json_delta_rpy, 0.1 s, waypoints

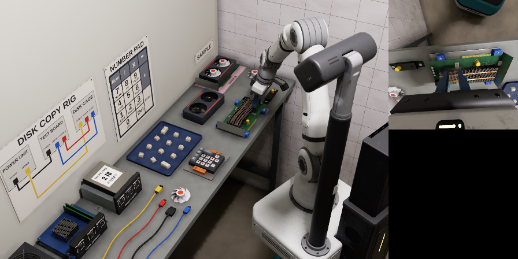R 512 -170 75, 21 8 -97, -34 94 1, 22. Base. Camera -601 993 1328, 60 -46 -66, -63 -77 -4

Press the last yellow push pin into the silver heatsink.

{"arm": {"position": {"x": 27.8, "y": -69.3, "z": -1.0}, "rotation": {"roll": -1.1, "pitch": 1.9, "yaw": 0.0}, "grip": 0.23}, "base": {"forward": -0.1, "left": 0.0, "turn_left": 0.0}}
